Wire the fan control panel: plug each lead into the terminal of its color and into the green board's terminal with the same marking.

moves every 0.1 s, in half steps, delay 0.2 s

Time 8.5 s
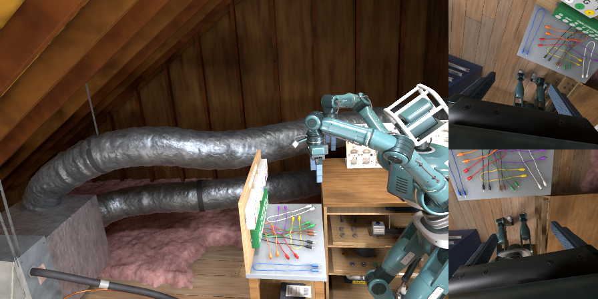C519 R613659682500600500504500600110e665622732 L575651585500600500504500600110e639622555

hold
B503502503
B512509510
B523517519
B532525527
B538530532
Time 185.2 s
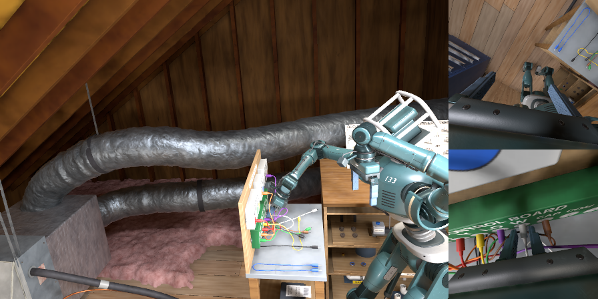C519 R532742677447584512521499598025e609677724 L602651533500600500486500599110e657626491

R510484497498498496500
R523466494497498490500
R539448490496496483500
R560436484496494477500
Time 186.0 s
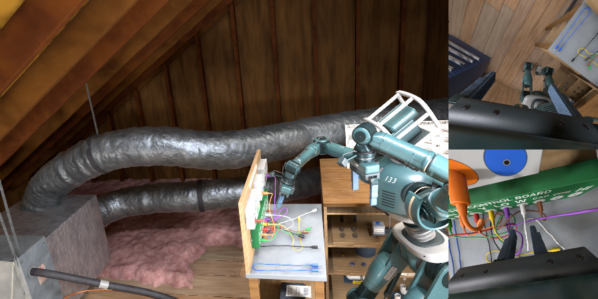C519 R548726673465594506515500599029e614673727 L602651533500600500486500599110e657626491

R597524454496492463500
R583558454496490461500
R562586460498490462500
R539598470498492464500
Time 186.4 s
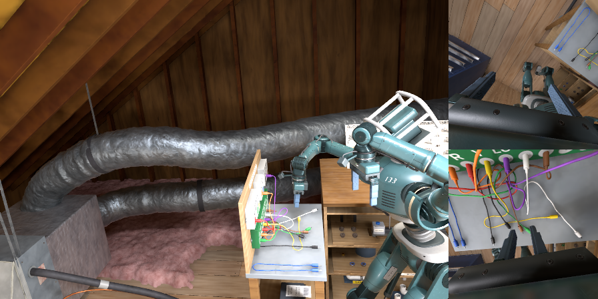C519 R569726663491600501508500600029e614670727 L602651533500600500486500599110e657626491

R518594482498492464500
R505574490499492468500
R500546496498494478500
R500524500499496488500e483502486
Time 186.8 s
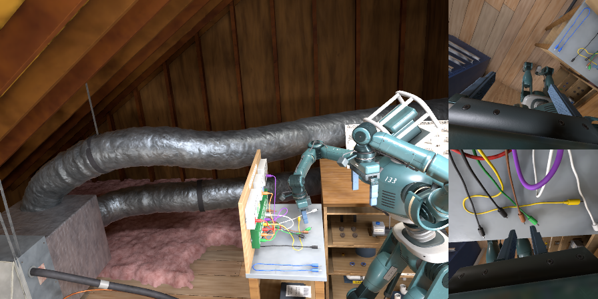C519 R576746658519598500501500600029e605676721 L602651533500600500486500599110e657626491

R500512500501498494500
R500504500500500498500
hold
R500500500
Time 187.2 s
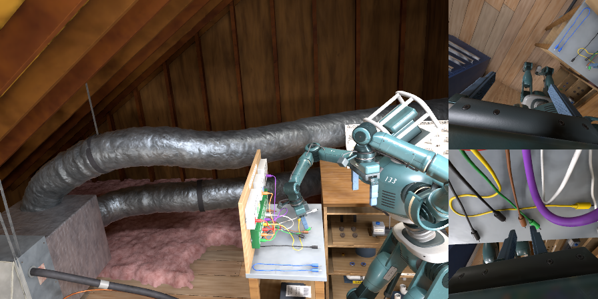C519 R576751658528596500498500600029e601678717 L602651533500600500486500599110e657626491

R498500500500500500500
hold
R500500500
hold
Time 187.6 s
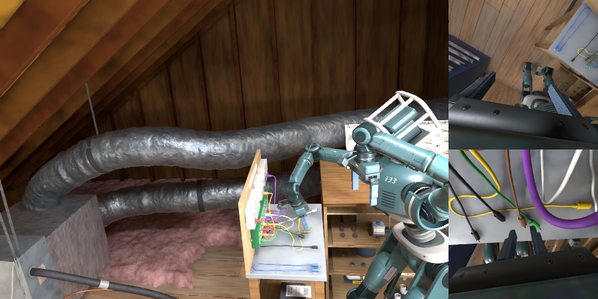C519 R576751658528596500499500600029e601678717 L602651533500600500486500599110e657626491

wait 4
R500498500
hold
hold
hold
R494512501500496500491
R490526503500492498500
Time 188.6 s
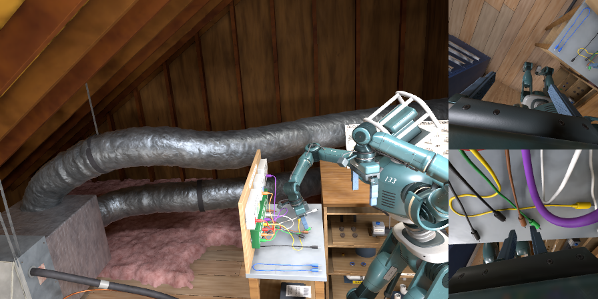C519 R576751658528596500499500600029e601678717 L602651533500600500486500599110e657626491

R492530503
R498528502500498500500
R500522500
R500516500
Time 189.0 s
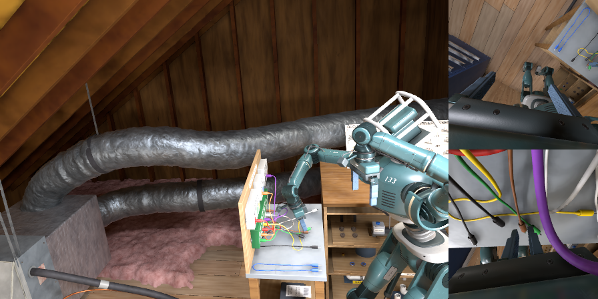C519 R575755658529596501495500600020e599679716 L602651533500600500486500599110e657626491

R500510500
hold
R500502500
R500502500500500500481
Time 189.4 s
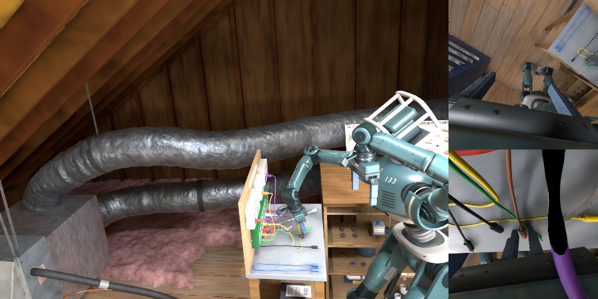C519 R575759658529596501495500600020e599681715 L602651533500600500486500599110e657626491

hold
hold
hold
hold
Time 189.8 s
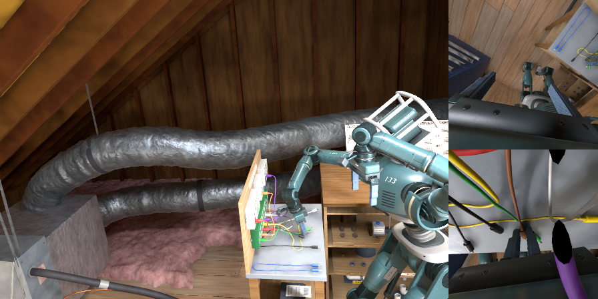C519 R575759658529596501495500600013e599681715 L602651533500600500486500599110e657626491

hold
R500488500500498500500
R500476500500494500500
R498464500500484500500
R496460500500474498500
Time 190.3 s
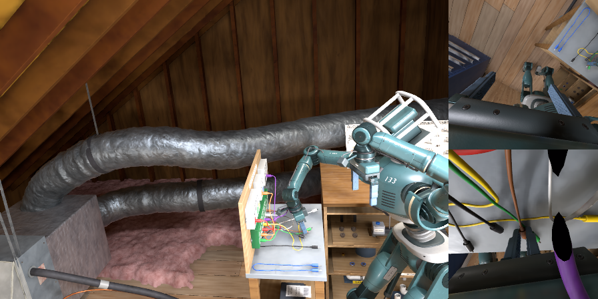C519 R575758658529596502494500600013e599681715 L602651533500600500486500599110e657626491

R492460501500468498500
R492466501500470500500
R494480501500482500500
hold
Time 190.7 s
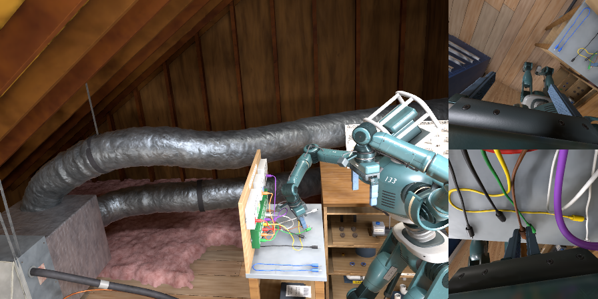C519 R574750658529596506477500597013e598678715 L602651533500600500486500599110e657626491

R500500500
hold
hold
hold
R501494506500492500500
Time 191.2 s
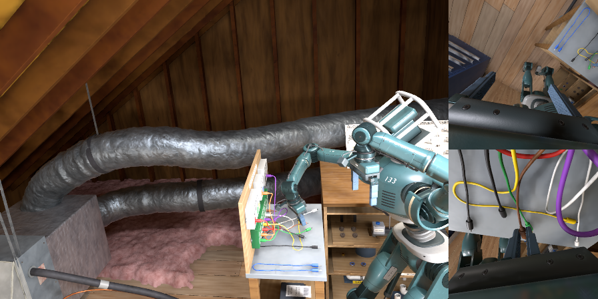C519 R573747659528596509470500595013e598677714 L602651533500600500486500599110e657626491

R503486512500482498500
R502478522502472498500
R503472528502466496500e507482507
R503468532502464496500e511480511
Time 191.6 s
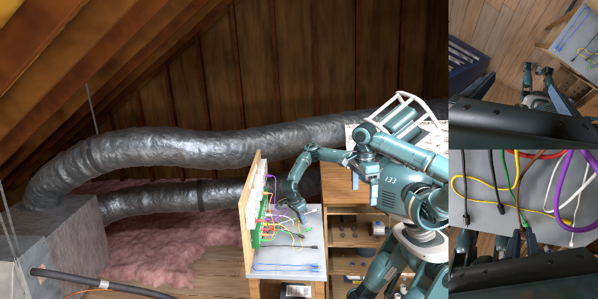C519 R574746660528595511461501592013e598677715 L602651533500600500486500599110e657626491

R500468534502462496500e511482509
R500470536504462496500
R500470536504462496500
R498470536504462498500
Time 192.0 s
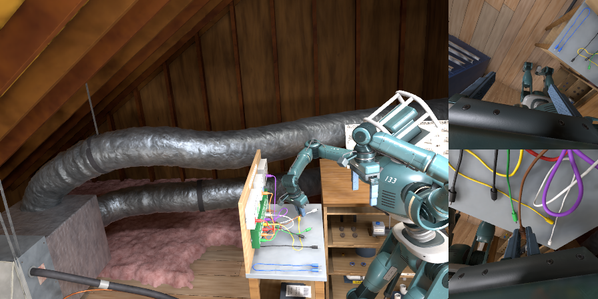C519 R574739668526594520437501578013e600673717 L602652533500600500486500599110e657626491

R498472538504462498500
R496474538504462498500
R496474538504462496500
R494474538504462496500
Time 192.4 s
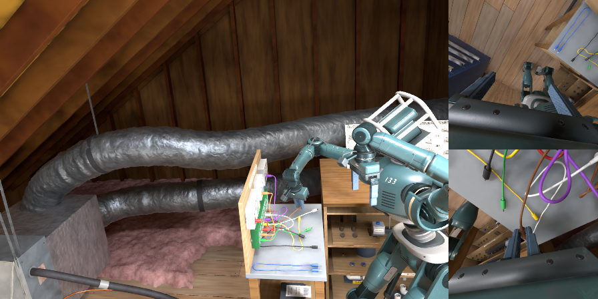C519 R574733676520593530418500557013e604671719 L602651533500600500486500599110e657626491

R494474538504464498500
R494474538506464501500
R494474540506462501500
R492476539504462498500
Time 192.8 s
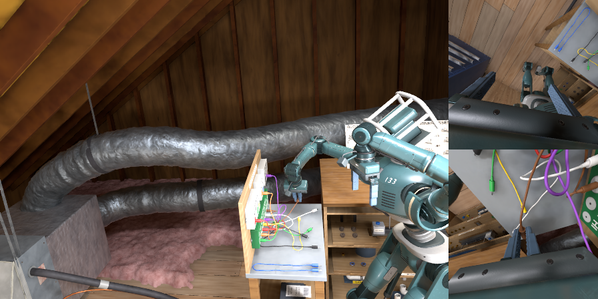C519 R572727684512592537405500531013e608670723 L602651533500600500486500599110e657626491

R490476539504462498500
R490476539506462501500e532496519
R492476539506462501500e536494520
R492476541506462501500e538504520
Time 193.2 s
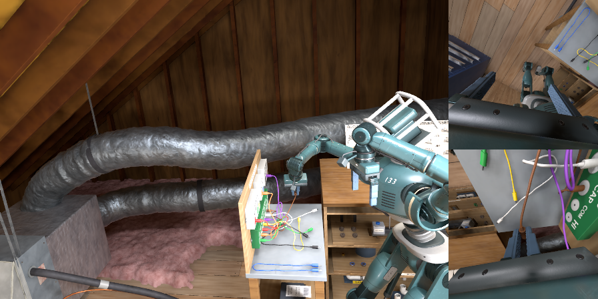C519 R570722692501591542400500503013e614670727 L602651533500600500486500599110e657626491

R490478541506462501500e540510520
R488480541506462501500
R488478541504462500500
R488478541504462502500
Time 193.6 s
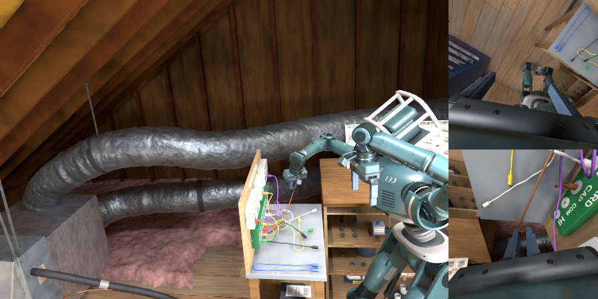C519 R568717700488589544403500474013e623670732 L602651533500600500486500599110e657626491

R486478541506462503500
R483478543506462503500
R483480543504462502500
R483480543504462502500
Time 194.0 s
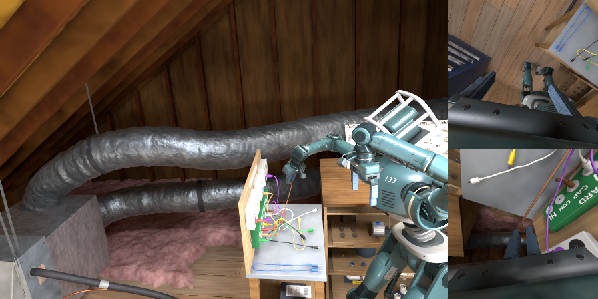C519 R565712709475587542415500448013e632673735 L602651533500600500486500599110e657626491

R481480542504462504500
R478482540504462504500
R478484540504464504500
R474484539504462504500
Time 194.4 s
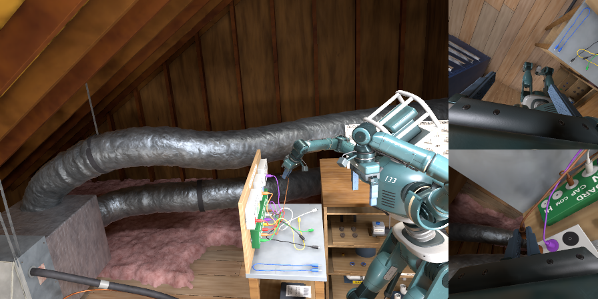C519 R561709717462586534433500426013e642677738 L602651532500600500486500599110e657626491

R472486537504462504500
R471490531503462506500e518516500
R469494525503464506500
R472496519502470504500
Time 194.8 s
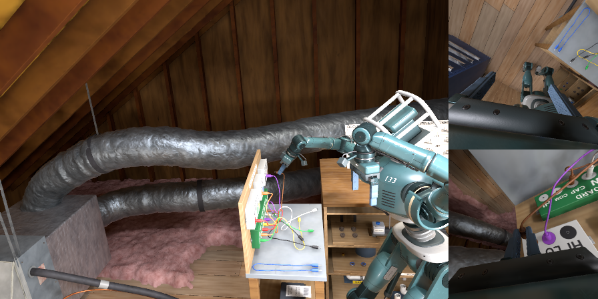C519 R555706725451584524456500410013e648680738 L602651532500600500486500599110e657626491

R476498514502476504500
R483500508502484502500
R491500505500490500500
R496500504
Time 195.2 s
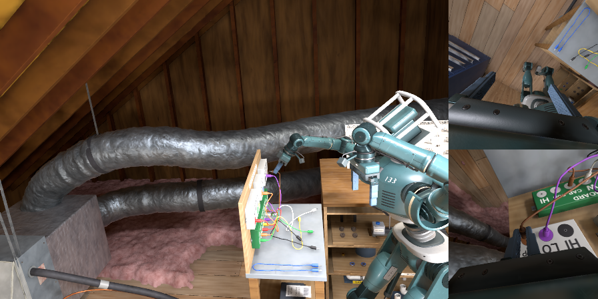C519 R550706727445582513476500403013e649681738 L602651532500600500486500599110e657626491

R498498504500498502500
hold
hold
hold
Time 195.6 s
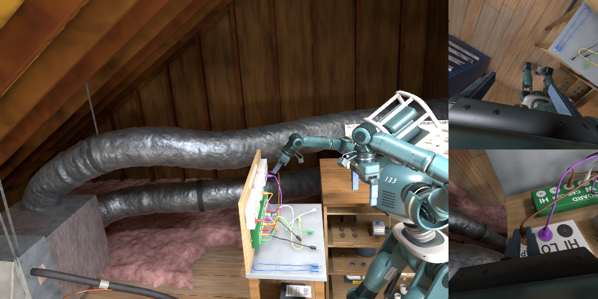C519 R549706727444582511480500402013e649681738 L602651532500600500486500599110e657626491

R500500504
hold
hold
hold
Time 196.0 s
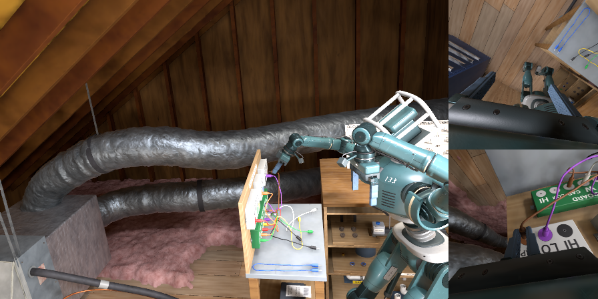C519 R549706728444582511480500402013e649681738 L602651532500600500486500599110e657626491

hold
hold
R498498504500502496500
R496498504497502490500
R492498503497500488500
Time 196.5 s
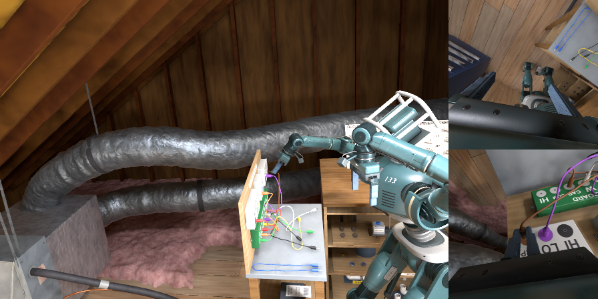C519 R549706728444582511480500402013e649681738 L602651532500600500486500599110e657626491

R490498503499500492500
R490498503
R490498503
R485498505
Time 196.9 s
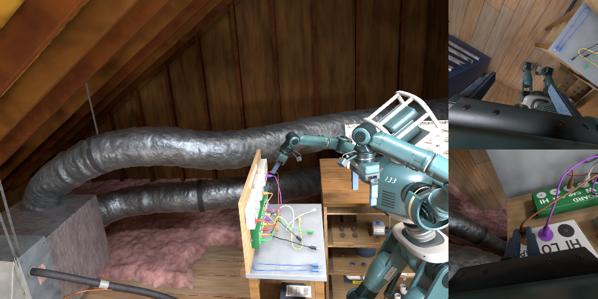C519 R547706728449586510480500402013e645679738 L602651532500600500486500599110e657626491

R481498506
R477498508
R473500507
R469500509
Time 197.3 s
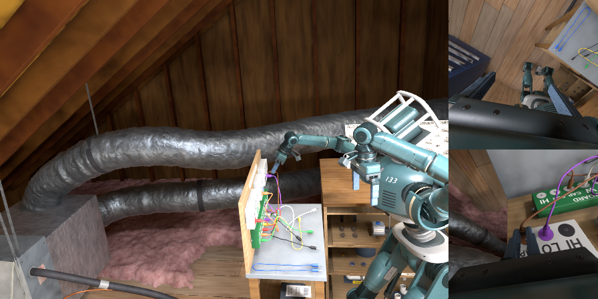C519 R547706728451587510480500402013e643678738 L603651532499600500486500599110e657626491

R465498510
R494504501500500500500
hold
R496504502
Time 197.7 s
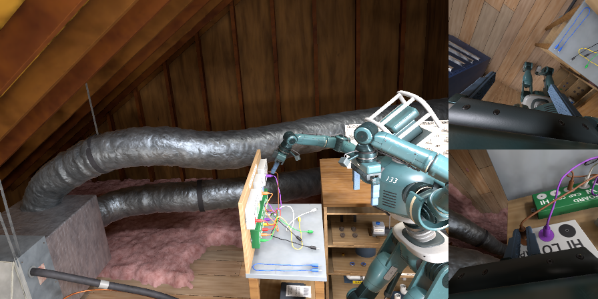C519 R546706728454588509480500402013e642677738 L603651532499600500486500599110e657626491

hold
hold
hold
R502498500
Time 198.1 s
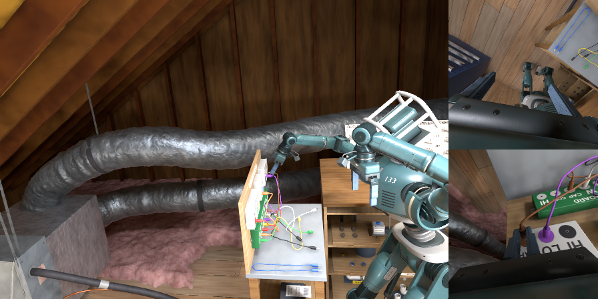C519 R546707728453588509481500402013e642678738 L602651532500600500486500599110e657626491

R504498500
R504498500
hold
hold
hold
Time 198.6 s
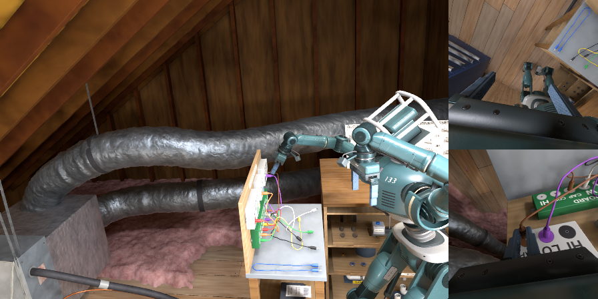C519 R547706728453588510481500402013e643678738 L602651533500600500486500599110e657626491

R498500502
R494500501
R494500501
R494500503
R492498503
R500500500500500500500
